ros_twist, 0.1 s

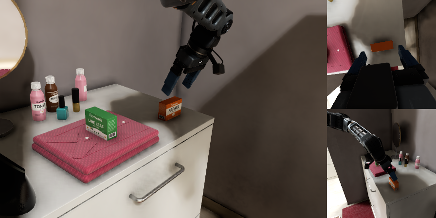R 880 -197 891, 43 1 -90, 0 -100 -1, 94. Camera 434 451 1139, 56 -74 -38, -78 -63 6

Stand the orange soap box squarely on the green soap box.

twist: {linear: {x: 0.024, y: -0.002, z: -0.097}, angular: {x: 0.00, y: 0.00, z: 0.00}}
gripper: {position: 0.094}
